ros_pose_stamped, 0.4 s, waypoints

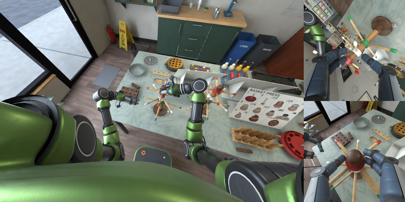R 527 16 351, 51 56 -65, 74 -68 0, 41, tips 0 -30 146, 12 29 147, -12 29 146. L 443 198 259, 11 -93 -35, 70 32 -63, 34, tips 0 26 145, 12 -25 147, -12 -25 147. Base. Camera 99 14 898, 49 10 -87, 20 -98 0
right_pose: {position: {x: 0.5267, y: 0.0162, z: 0.3505}, orientation: {x: -0.832, y: -0.366, z: -0.382, w: 0.167}}
right_gripper: {position: 0.0414}
right_thumb: {thumb_x: 0.0000, thumb_y: -0.0299, thumb_z: 0.1456}
right_index: {index_x: 0.0115, index_y: 0.0288, index_z: 0.1468}
right_middle: {middle_x: -0.0115, middle_y: 0.0285, middle_z: 0.1464}
left_pose: {position: {x: 0.4434, y: 0.1977, z: 0.2591}, orientation: {x: 0.286, y: 0.770, z: -0.508, w: 0.259}}
left_gripper: {position: 0.0338}
left_thumb: {thumb_x: 0.0000, thumb_y: 0.0258, thumb_z: 0.1453}
left_index: {index_x: 0.0115, index_y: -0.0252, index_z: 0.1468}
left_middle: {middle_x: -0.0115, middle_y: -0.0250, middle_z: 0.1466}
base: {forward: 0.0000, left: 0.0000, turn_left: 0.000}

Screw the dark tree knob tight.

right_pose: {position: {x: 0.5267, y: 0.0162, z: 0.3485}, orientation: {x: -0.832, y: -0.366, z: -0.382, w: 0.167}}
right_gripper: {position: 0.0406}
right_thumb: {thumb_x: 0.0000, thumb_y: -0.0296, thumb_z: 0.1456}
right_index: {index_x: 0.0115, index_y: 0.0280, index_z: 0.1467}
left_pose: {position: {x: 0.4437, y: 0.1975, z: 0.2591}, orientation: {x: 0.289, y: 0.765, z: -0.512, w: 0.261}}
left_thumb: {thumb_x: 0.0000, thumb_y: 0.0255, thumb_z: 0.1452}
left_index: {index_x: 0.0115, index_y: -0.0253, index_z: 0.1467}
left_middle: {middle_x: -0.0115, middle_y: -0.0255, middle_z: 0.1466}
base: {forward: -0.0002, left: -0.0002, turn_left: 0.000}
